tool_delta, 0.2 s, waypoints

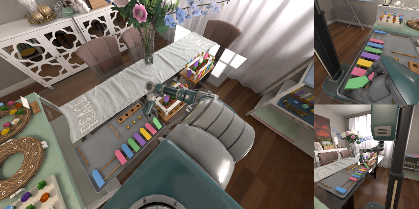R -23 679 271, 37 85 -38, -71 -1 -70, 17, tips 15 24 125, 15 69 126, 6 43 70, -9 40 62, -22 39 57. Base. Head -46 60. Camera 755, 0 87 49, 100 0 0

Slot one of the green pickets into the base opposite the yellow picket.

R519491475500499500486t501507499i501494499m500500497r500500498l501501499 B500500500 E502500
